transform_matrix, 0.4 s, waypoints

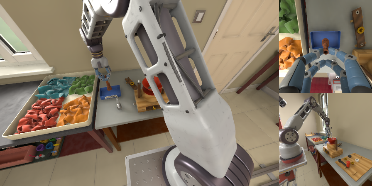R 854 294 183, 0 0 -100, 4 -100 0, 8, tips 18 -10 147, 18 14 146, -18 5 145, -18 -5 145. Camera 304 174 583, 67 -14 -73, -21 -98 0
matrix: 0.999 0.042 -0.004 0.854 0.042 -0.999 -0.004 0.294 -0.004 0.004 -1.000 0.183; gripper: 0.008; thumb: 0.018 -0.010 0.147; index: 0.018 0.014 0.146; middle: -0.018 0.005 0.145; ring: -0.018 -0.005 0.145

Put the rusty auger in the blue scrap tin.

matrix: 0.999 0.042 -0.002 0.854 0.042 -0.999 -0.004 0.294 -0.002 0.004 -1.000 0.176; gripper: 0.000; thumb: 0.018 0.006 0.139; index: 0.018 -0.010 0.136; middle: -0.018 -0.014 0.135; ring: -0.018 0.014 0.135
